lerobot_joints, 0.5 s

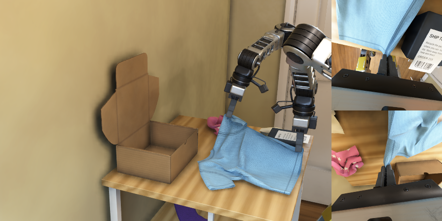R joints 113 54 -113 117 -94 76 -107, 441 -227 155, 25 -5 -97, 17 98 0, 3. L joints 121 -17 -114 110 112 -52 94, 217 -100 87, -1 1 -100, -34 -94 0, 3. Torso joints 360. Base. Camera 557 1135 652, 8 -94 -34, -100 -8 0
{"right_j1.pos": 113.2, "right_j2.pos": 54.3, "right_j3.pos": -113.1, "right_j4.pos": 117.3, "right_j5.pos": -94.4, "right_j6.pos": 75.6, "right_j7.pos": -107.4, "right_grip.pos": 3, "left_j1.pos": 120.7, "left_j2.pos": -17.2, "left_j3.pos": -113.5, "left_j4.pos": 110.4, "left_j5.pos": 112.3, "left_j6.pos": -51.7, "left_j7.pos": 93.6, "left_grip.pos": 3, "t1.pos": 359.5, "forward.pos": 0.0, "left.pos": 0.0, "turn_left.pos": 0.0}

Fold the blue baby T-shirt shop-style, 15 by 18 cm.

{"right_j1.pos": 112.1, "right_j2.pos": 56.6, "right_j3.pos": -114.4, "right_j4.pos": 118.6, "right_j5.pos": -96.6, "right_j6.pos": 74.4, "right_j7.pos": -108.0, "right_grip.pos": 1, "left_j1.pos": 116.4, "left_j2.pos": -18.4, "left_j3.pos": -113.1, "left_j4.pos": 109.1, "left_j5.pos": 107.6, "left_j6.pos": -54.1, "left_j7.pos": 96.7, "left_grip.pos": 1, "t1.pos": 359.8, "forward.pos": 0.0, "left.pos": 0.0, "turn_left.pos": 0.0}
